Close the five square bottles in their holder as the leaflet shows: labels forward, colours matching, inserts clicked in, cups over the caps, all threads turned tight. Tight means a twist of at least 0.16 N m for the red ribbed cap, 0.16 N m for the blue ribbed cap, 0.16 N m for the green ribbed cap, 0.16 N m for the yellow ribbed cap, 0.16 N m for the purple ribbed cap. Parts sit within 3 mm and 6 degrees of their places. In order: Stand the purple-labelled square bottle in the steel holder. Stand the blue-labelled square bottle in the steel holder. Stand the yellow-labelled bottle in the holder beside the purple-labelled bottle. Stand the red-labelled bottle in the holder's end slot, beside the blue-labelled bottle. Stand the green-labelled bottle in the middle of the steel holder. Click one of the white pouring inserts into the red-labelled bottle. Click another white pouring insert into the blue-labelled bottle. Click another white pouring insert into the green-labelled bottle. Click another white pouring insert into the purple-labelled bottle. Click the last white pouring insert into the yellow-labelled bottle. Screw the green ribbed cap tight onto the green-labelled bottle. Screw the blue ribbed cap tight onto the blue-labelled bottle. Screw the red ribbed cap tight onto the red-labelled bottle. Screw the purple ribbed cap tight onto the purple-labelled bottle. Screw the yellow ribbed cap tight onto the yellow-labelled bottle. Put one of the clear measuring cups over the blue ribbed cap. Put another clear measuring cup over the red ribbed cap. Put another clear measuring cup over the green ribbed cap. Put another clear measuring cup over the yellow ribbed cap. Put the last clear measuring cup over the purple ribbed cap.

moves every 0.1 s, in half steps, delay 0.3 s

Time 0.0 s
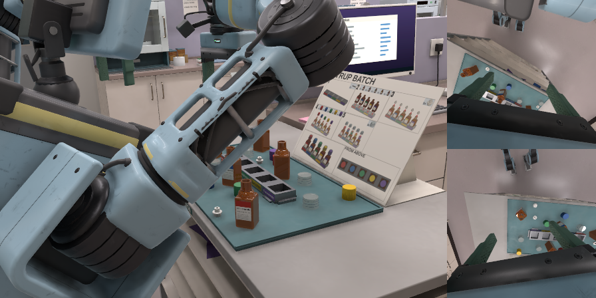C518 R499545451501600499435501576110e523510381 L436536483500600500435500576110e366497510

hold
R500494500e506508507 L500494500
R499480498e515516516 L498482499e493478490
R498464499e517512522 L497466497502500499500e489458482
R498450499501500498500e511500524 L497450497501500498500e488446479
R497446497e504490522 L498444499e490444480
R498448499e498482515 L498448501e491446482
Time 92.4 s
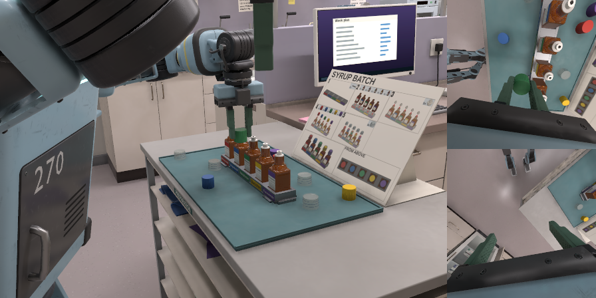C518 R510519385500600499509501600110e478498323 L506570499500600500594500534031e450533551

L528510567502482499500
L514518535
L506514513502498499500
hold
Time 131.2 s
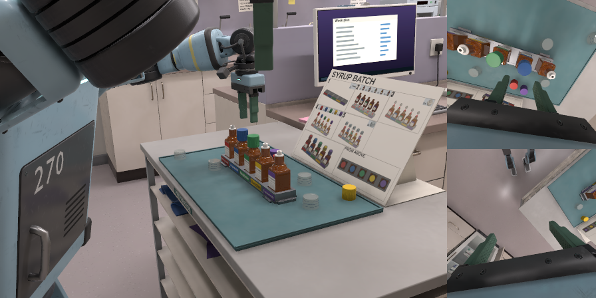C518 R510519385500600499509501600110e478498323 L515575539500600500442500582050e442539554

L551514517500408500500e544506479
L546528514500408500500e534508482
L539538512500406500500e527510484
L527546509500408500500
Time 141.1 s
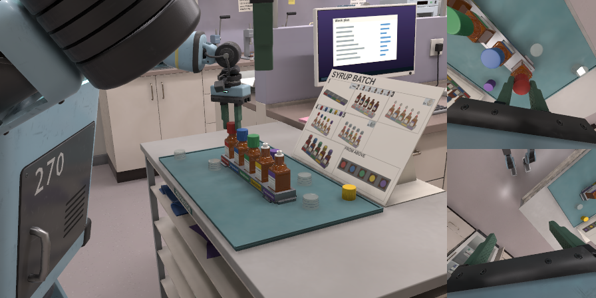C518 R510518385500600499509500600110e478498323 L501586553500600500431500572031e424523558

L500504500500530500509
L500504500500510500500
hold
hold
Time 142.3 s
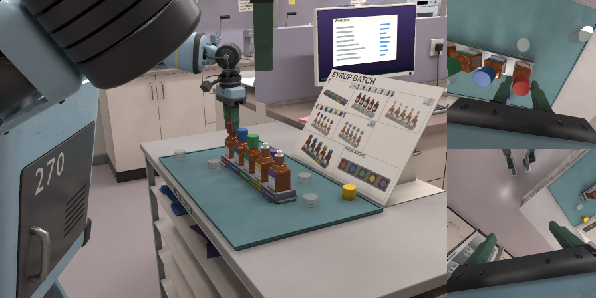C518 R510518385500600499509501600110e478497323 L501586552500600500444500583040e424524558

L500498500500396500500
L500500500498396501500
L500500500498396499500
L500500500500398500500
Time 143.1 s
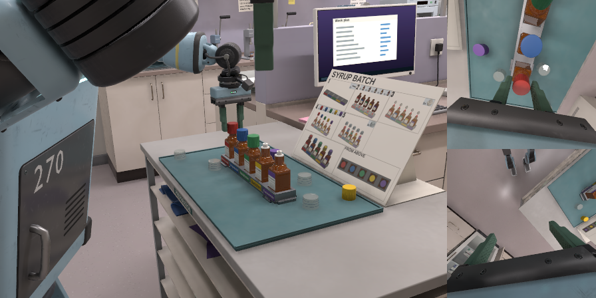C518 R510518385500600499509501600110e478497323 L501586553500600500415500447040e424523558

L500500500500396500500
L500500500500396500500
L500500500498396501500
L500500500500400500500e500504500
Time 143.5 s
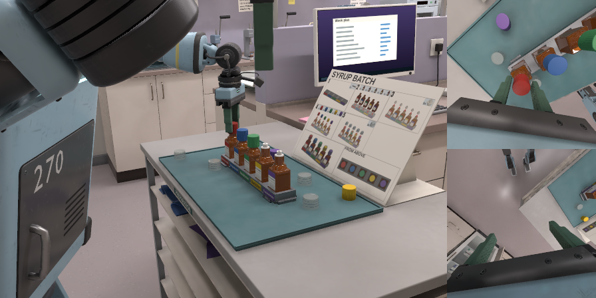C518 R510519385500600499509501600110e478497323 L501587553500600500476500403040e424523558

L498500501500422500500
L500500500500448500500
L501498502500472500500
hold
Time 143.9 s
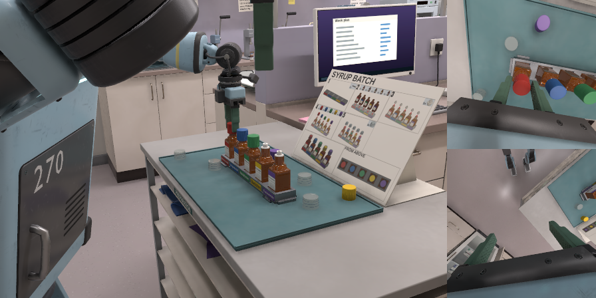C518 R510519385500600499509500600110e478498323 L501587553500600500548500412040e424523558

hold
L499500498500500500480
hold
L500500500
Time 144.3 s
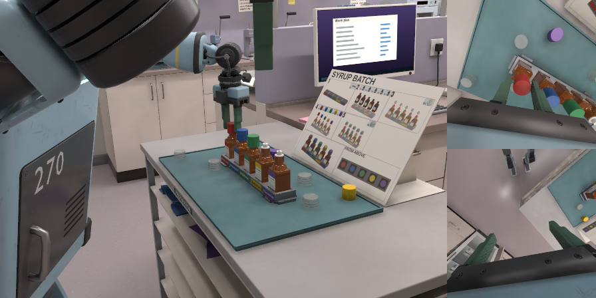C518 R510518385500600499509501600110e478498323 L501586553500600500563500422040e424523558

hold
hold
hold
L500500500500544500500
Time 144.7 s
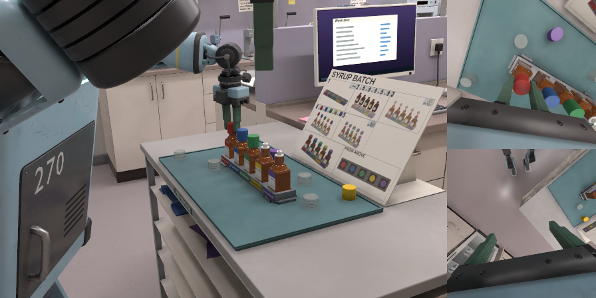C518 R510519385500600499509501600110e478498323 L501586552500600500563500422031e424523558

L500500500500586500500
L500500500500602500500
L500500500500604500500
L500500500500604500500
L500500500500604500500
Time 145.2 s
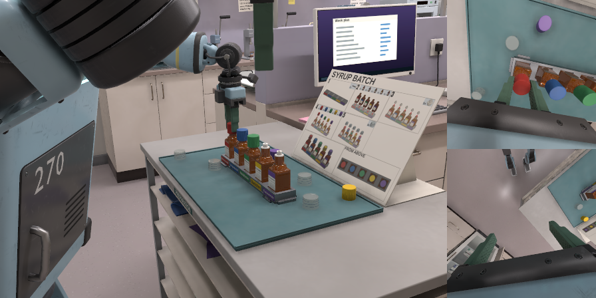C518 R510519385500600499509501600110e478498323 L501587553500600500518500402031e424523558

L500500500500604500500e498504501
L500500500500604500500
L500500500500604500500
L500500500500604500500
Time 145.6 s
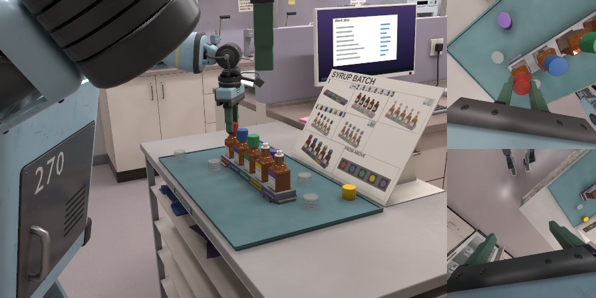C518 R510519385500600499509501600110e478498323 L501587553500600500444500417031e424523558

L500500500500604500500
L500500500500604500500
L499500498500604500500
L499500498500604500500
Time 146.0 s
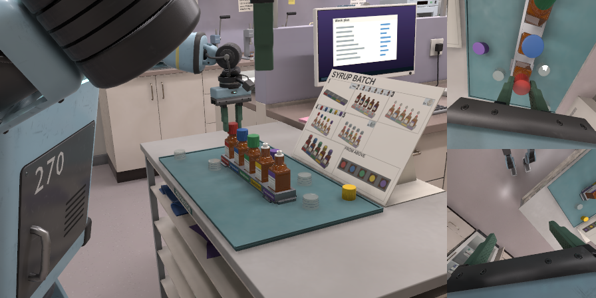C518 R510519385500600499509501600110e478498323 L501587553500600500402500480031e424523558

L499502498500604500500
L500502500500604500500e498504501
L500502500500602500500
L500502500500598500500
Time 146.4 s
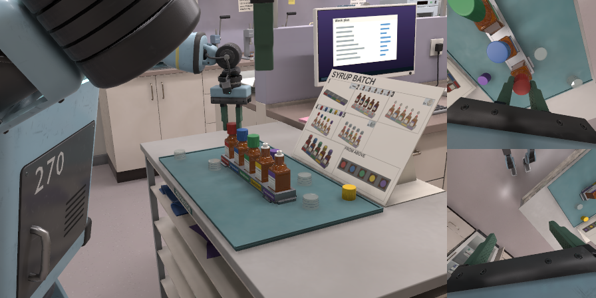C518 R510518385500600499509501600110e478498323 L501587553500600500416500554031e424523558

L500500500500580500500
L500500500500554500510
L500500500500528500509
hold
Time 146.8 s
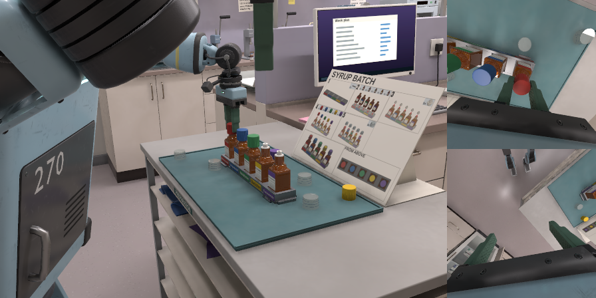C518 R510519385500600499509501600110e478498323 L501587553500600500470500595031e424523558

L500500500
L500500500500492500500
L500500500500456500500
L500500500500418500500
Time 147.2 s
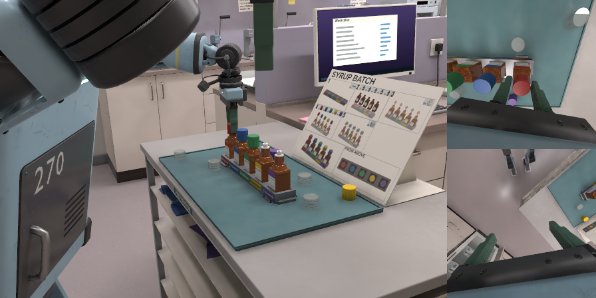C518 R510519385500600499509501600110e478498323 L501587553500600500482500598040e424523558

L500500500500400500500
L500500500500398500500
L500500500498396501500e498506501
L500500500498396501500
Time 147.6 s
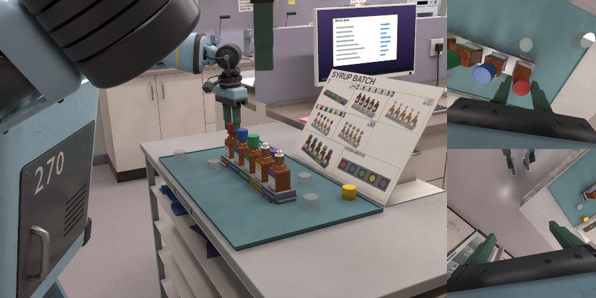C518 R510519385500600499509501600110e478498323 L501587553500600500437500577040e424523558

L500500500500396500500
L500500500500396500500
L500500500500396500500
L500500500500396500500
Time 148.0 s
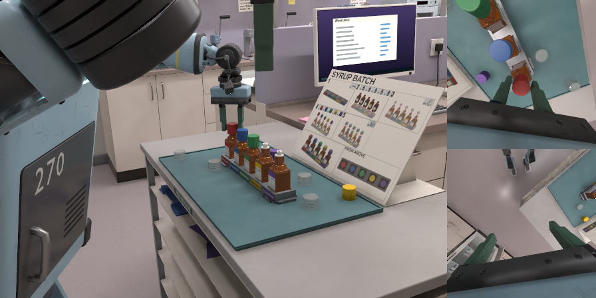C518 R510518385500600499509501600110e478498323 L501587553500600500401500511040e424523558

L500500500499398498500
L500500500499398498500
L500500500500396500500
L500500500498396501500
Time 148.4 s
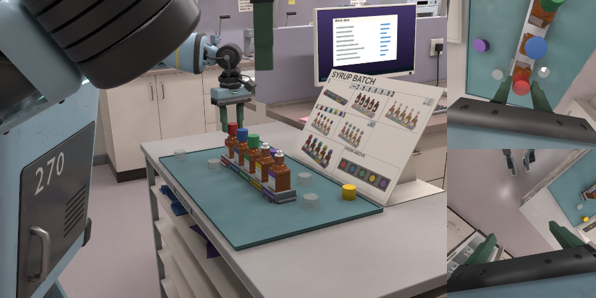C518 R510519385500600499509501600110e478498323 L501587553500600500421500439040e424523558

L500500500498396501500e496506501
L500500500500396500500
L500500500500396500500
L498502501500400500500
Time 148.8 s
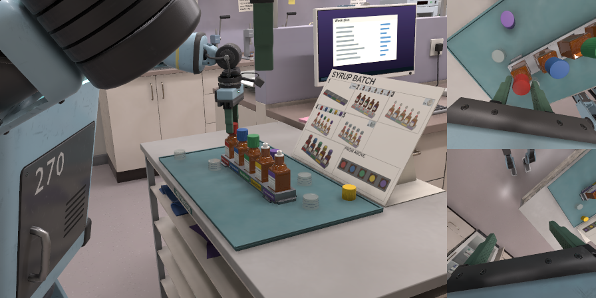C518 R510519385500600499509501600110e478498323 L501587553500600500486500401040e424523558

L500500500500422500500
L500500500500448500500
L500500500500472500500
hold
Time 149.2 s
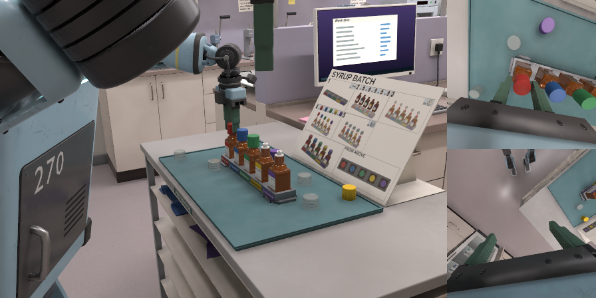C518 R510519385500600499509501600110e478498323 L501587553500600500553500415040e424523558

hold
L500500500500500500480
hold
hold
